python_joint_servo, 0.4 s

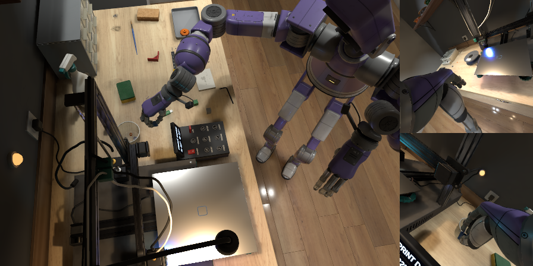R joints 107 70 -77 90 -131 65 -118, 602 -459 158, 12 -4 -99, 83 -55 12, 11, tips 15 34 124, 24 60 125, 7 60 125, -10 40 64. L joints 137 46 -77 117 -102 95 -111, 494 126 334, 0 0 -100, -100 0 0, 96, tips 15 12 123, 21 -106 124, 4 -106 125, -13 -107 122. Torso joints 396. Camera 953 -18 1179, -37 -24 -90, -59 81 2
right.servo_j([1.861, 1.221, -1.350, 1.570, -2.278, 1.135, -2.068])
right.gripper.move(0.011)
right.move_thumb(0.015, 0.034, 0.124)
right.move_index(0.024, 0.060, 0.125)
right.move_middle(0.007, 0.060, 0.125)
right.move_ring(-0.010, 0.040, 0.064)
left.servo_j([2.385, 0.808, -1.347, 2.041, -1.787, 1.654, -1.941])
left.gripper.move(0.096)
left.move_thumb(0.015, 0.012, 0.123)
left.move_index(0.021, -0.106, 0.124)
left.move_middle(0.004, -0.106, 0.125)
left.move_ring(-0.013, -0.107, 0.122)
torso.move(0.396)

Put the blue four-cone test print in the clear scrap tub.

right.servo_j([1.817, 1.008, -1.344, 0.947, -2.122, 0.815, -2.494])
right.gripper.move(0.008)
right.move_thumb(0.015, 0.036, 0.124)
right.move_index(0.024, 0.059, 0.125)
right.move_middle(0.006, 0.059, 0.125)
left.servo_j([2.386, 0.808, -1.347, 2.042, -1.786, 1.655, -1.941])
